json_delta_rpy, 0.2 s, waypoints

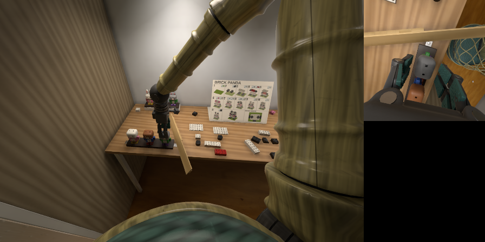R 616 -66 886, -1 0 -100, -93 36 1, 62. Base. Head -16 41. Camera 131 -24 1376, 72 -21 -66, -28 -96 0

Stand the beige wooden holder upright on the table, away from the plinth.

{"arm": {"position": {"x": 12.3, "y": -47.6, "z": 14.1}, "rotation": {"roll": 3.4, "pitch": 8.8, "yaw": -25.6}, "grip": 0.22}, "base": {"forward": -0.1, "left": 0.0, "turn_left": 0.0}, "head": {"pan": 0.2, "tilt": 0.0}}
